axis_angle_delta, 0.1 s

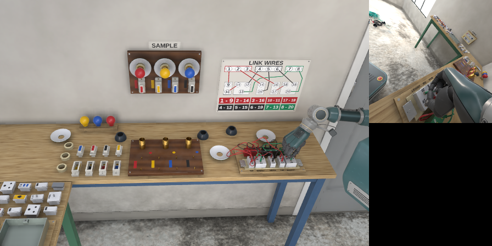R 410 -60 915, 0 5 -100, -5 100 5, 0, tips 17 39 107, 19 53 109, 6 43 74, -10 40 66, -21 39 59. Base. Camera -211 902 1916, 66 -42 -63, -51 -86 3

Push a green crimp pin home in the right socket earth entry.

position: 0.0 0.0 -1.1; rotation: -0.68 0.69 0.25 0.1; thumb: 0.3 1.9 -1.4; index: 0.5 -1.9 -1.5; middle: 0.0 0.0 -0.3; ring: 0.0 0.0 -0.3; little: 0.0 0.1 -0.3
